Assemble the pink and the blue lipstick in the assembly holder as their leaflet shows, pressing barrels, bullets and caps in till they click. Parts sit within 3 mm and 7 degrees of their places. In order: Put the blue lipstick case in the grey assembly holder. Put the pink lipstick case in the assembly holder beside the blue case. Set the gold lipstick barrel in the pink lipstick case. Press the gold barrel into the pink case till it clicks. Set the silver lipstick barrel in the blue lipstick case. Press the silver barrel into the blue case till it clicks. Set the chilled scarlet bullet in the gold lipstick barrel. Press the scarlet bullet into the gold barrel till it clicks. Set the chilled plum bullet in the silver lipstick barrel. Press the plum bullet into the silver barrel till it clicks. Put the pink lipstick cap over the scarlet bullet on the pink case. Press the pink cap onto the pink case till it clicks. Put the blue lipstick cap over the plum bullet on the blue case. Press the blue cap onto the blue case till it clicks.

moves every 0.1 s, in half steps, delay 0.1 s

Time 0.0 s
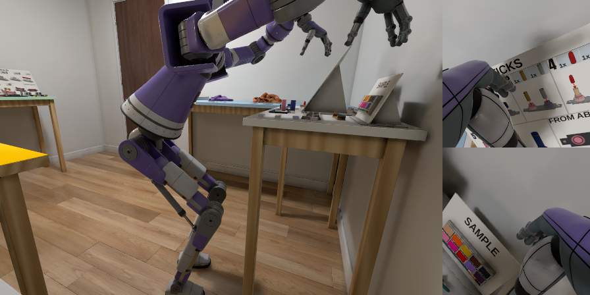C515 R598467397500600500599500490096t515488623i521606624m504606625r487607622e529456352 L607455506500600500401500510096t515512623i521394624m504394625r487393622e545447560

hold
Lm500502500
Li498500500m500519499r500511501
Li496500500m500544485r500542494
Li495500500m501554462r502563467
Lm502539457r503549448
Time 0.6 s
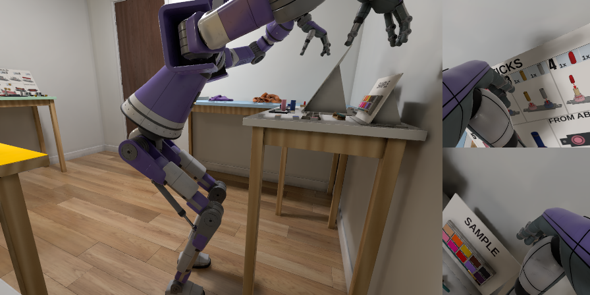C515 R598467397500600500599500490096t515488623i521606624m504606625r487607622e529456352 L607455506500600500401500510080t515512623i517394624m505440608r488439612e545447560

Li498500500m502516470r502521457
Lm501504488r501502478
Lm500501494r500500492
Lm500500496
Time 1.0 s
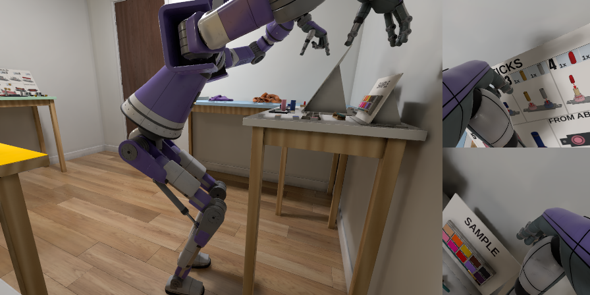C515 R598467397500600500599500490096t515488623i521606624m504606625r487607622e529456352 L607455506500600500401500510072t515512623i515395624m506456578r490460568e545447560

Lr500500499
B499503498
B499506496
B498508495
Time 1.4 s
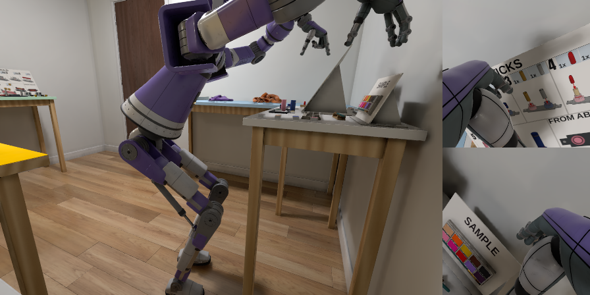C515 R597467398500600500599500489096t515488623i521606624m504606625r487607622e528456353 L607455507500600500401500511072t515512623i515394624m506456575r490460566e546447561

B497511493
B496513491
B496516489
B496519488
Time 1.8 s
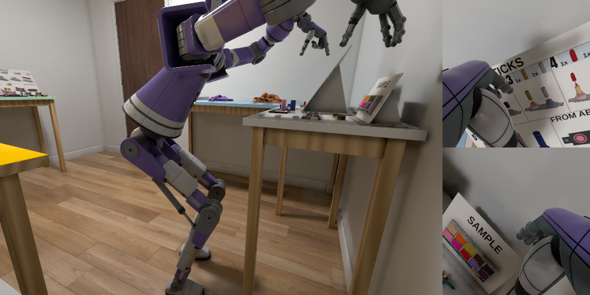C515 R595467400500600500599500487096t515488623i521606624m504606625r487607622e524456357 L607455509500600500401500513072t515512623i515394624m506456575r490460566e547447564

B495521486
B494523485
B494525484
B494527482
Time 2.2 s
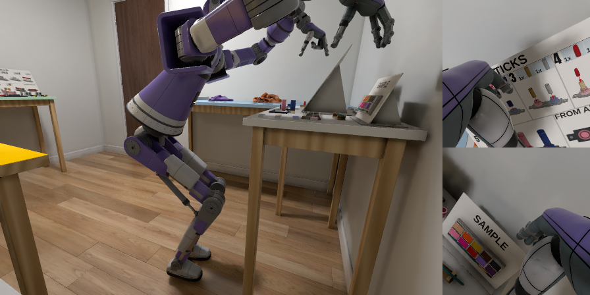C515 R591467404500600500599500483096t515488623i521606624m504606625r487607622e520456362 L608455512500600500402500517072t515512623i515394624m506456575r490460566e550447569

B493529481
B493531480
B492533478
B492534477
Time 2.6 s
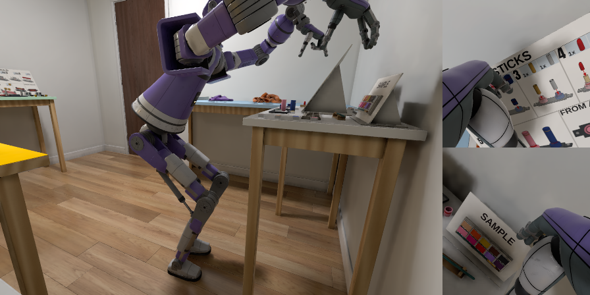C515 R586467409500600500597500477096t515488623i521606624m504606625r487607622e512456372 L609455516500600500403500523072t515512623i515394624m506456575r490460566e554447577

B492535477
B491537476
B491538475
B491539475
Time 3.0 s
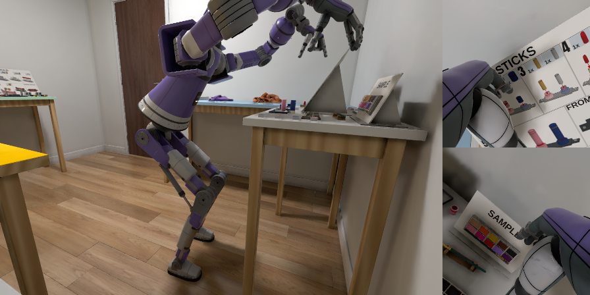C515 R579467418500600500595500469096t515488623i521606624m504606625r487607622e502456388 L611455522500600500405500531072t515512623i515394624m506456575r490460566e562447588

B491540474
B491539474
B491539474
B491539474
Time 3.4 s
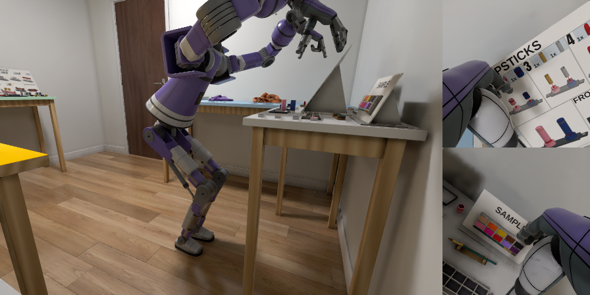C515 R574467425500600500593500462096t515488623i521606624m504606625r487607622e496456399 L613455528500600500407500538072t515512623i515394624m506456575r490460566e568447595

B491540474
B491540474
B491539475
B491538475
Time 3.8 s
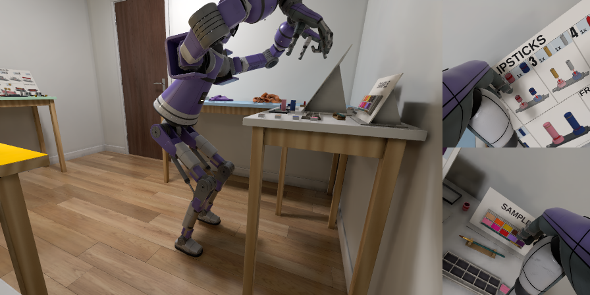C515 R568467436500600500589500454096t515488623i521606624m504606625r487607622e487456419 L616455534500600500411500546072t515512623i515394624m506456575r490460566e578447606

B491537475
B491536476
B491536477
B492534478
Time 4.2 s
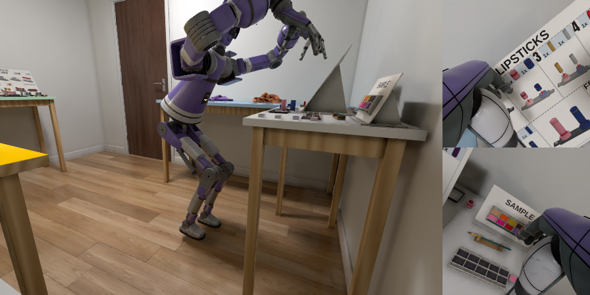C515 R564467445500600500585500448096t515488623i521606624m504606625r487607622e482456433 L619455539500600500415500552072t515512623i515394624m506456575r490460566e587447614

B493532479
B493530480
B493529481
B494527482
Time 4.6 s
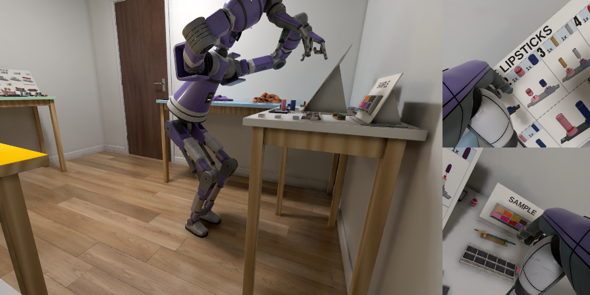C515 R561467452500600500582500443096t515488623i521606624m504606625r487607622e478456446 L622455543500600500418500557072t515512623i515394624m506456575r490460566e594447620

B494525484
B494523485
B495520487
B496518488
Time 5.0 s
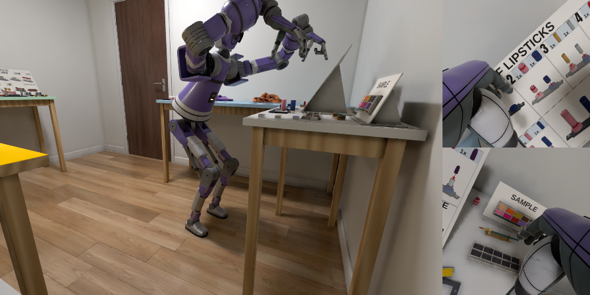C515 R559467458500600500579500439096t515488623i521606624m504606625r487607622e477456454 L624455546500600500421500561072t515512623i515394624m506456575r490460566e599447623

B496516489
B497513491
B497510493
B498507495
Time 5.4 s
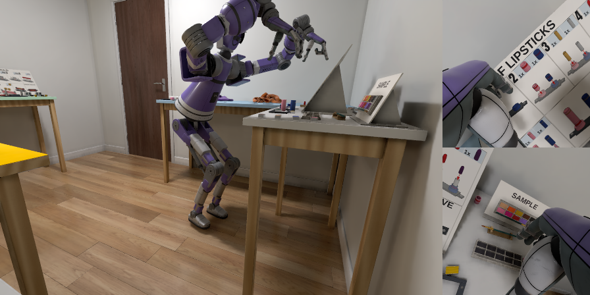C515 R558467461500600500578500437096t515488623i521606624m504606625r487607622e475456461 L626455547500600500422500563072t515512623i515394624m506456575r490460566e603447626

B499505497
hold
hold
hold
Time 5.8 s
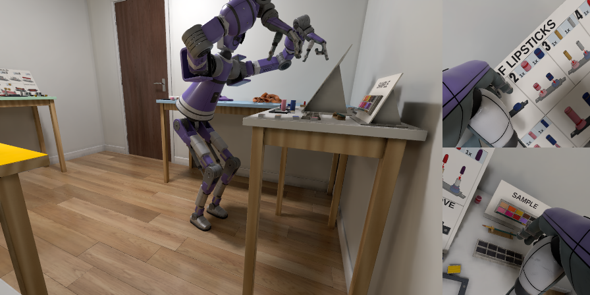C515 R558467462500600500577500436096t515488623i521606624m504606625r487607622e475456463 L626455548500600500423500564072t515512623i515394624m506456575r490460566e605447627

hold
hold
L487514494500504500500t500499500i500501500
L470528486500508500500t500494502i500506502
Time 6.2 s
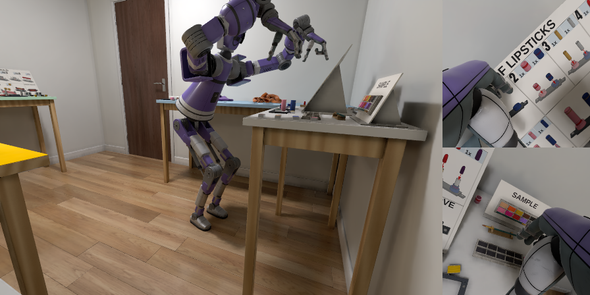C515 R558467462500600500577500436096t515488623i521606624m504606625r487607622e475456463 L625456547500600500424500565071t515512623i515395624m506456575r490460566e605448627

L457540477500510500500t500489501i500511501
L448550472500512500500t500485501i500515501
L440560467500516500500i500511500
L431566464500518500500t500490500i500511500
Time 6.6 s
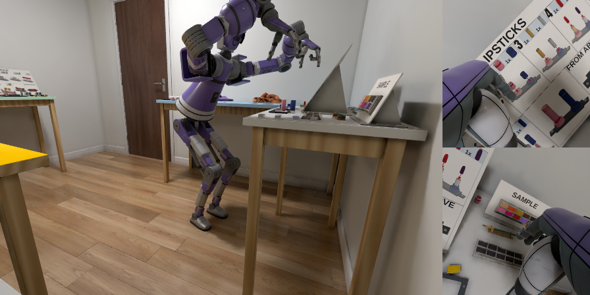C515 R558467462500600500577500436096t515488623i521606624m504606625r487607622e475456463 L614467541501600500430500572048t515497625i515411625m506456575r490460566e606452626

L427568463500520502500t500489500i500512500e506522483
L427570463500520502500t500494500i500505500m500500499r500500499e506520479
L429570462500518502500t501474496i502523496m500500497r500500497e505522473
L431570462500518502500t500499500i500502500m500501500r500499500e506526469
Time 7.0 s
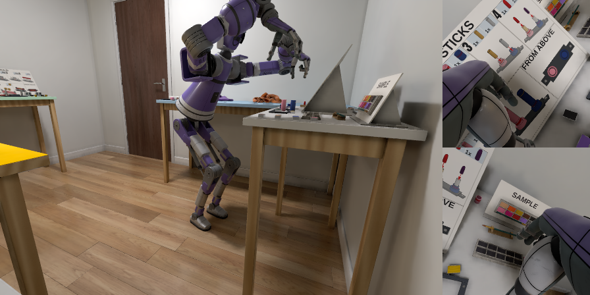C515 R558467462500600500577500436096t515488623i521606624m504606625r487607622e475456463 L600480534500600501440500580034t515487625i515421626m506456574r490460566e607456623

L433574464498518500500t500499500i500502500m500500501r500500501
L438578467500518500500t499508501i498491501
L446572472500516500500i499496500
L459568479500514500500
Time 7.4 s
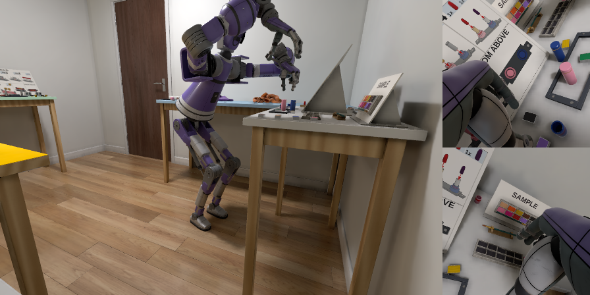C515 R558467462500600500577500436096t515488623i521606624m504606625r487607622e475456463 L585497527500600501451500587028t515483624i515424625m506456574r490460566e608463615

L474560487498512500500
L487548494498510500500
L494528499
hold
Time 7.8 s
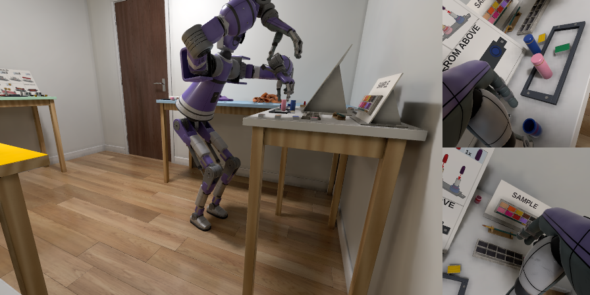C515 R558467462500600500577500436096t515488623i521606624m504606625r487607622e475456463 L580509524500600500459500591029t515484624i515423625m506456574r490460566e607471612

hold
hold
L502514500500500502500t500494500i500505500e500500504
L502530500
L502530500t500494500i500505500
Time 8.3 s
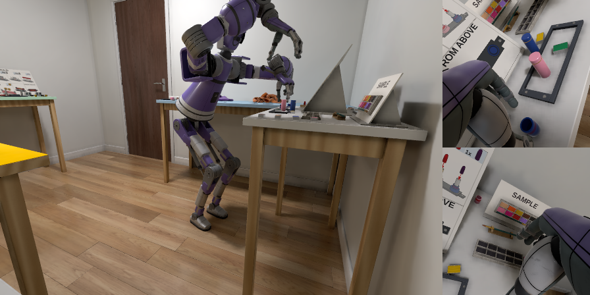C515 R558467462500600500577500436096t515488623i521606624m504606625r487607622e475456463 L580510524500600500459500591028t515483625i515424625m506456574r490460566e607471613

L500522500t500495500i500505500
L500512500t500496500
Lt500496500i500504500
Lt500495500i500505500
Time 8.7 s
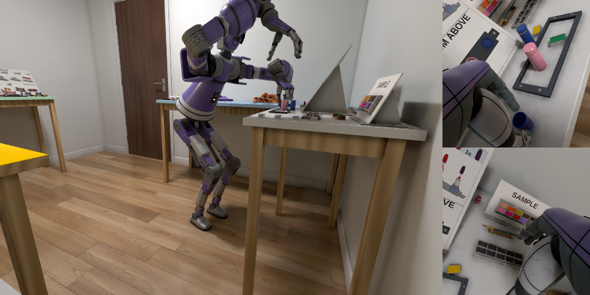C515 R558467462500600500577500436096t515488623i521606624m504606625r487607622e475456463 L580515524499600500459500591017t515475625i515430625m506456574r490460566e607473613

Lt500495500
Lt500495500i500505500
Lt500495500i500505500
Lt500495500i500505500
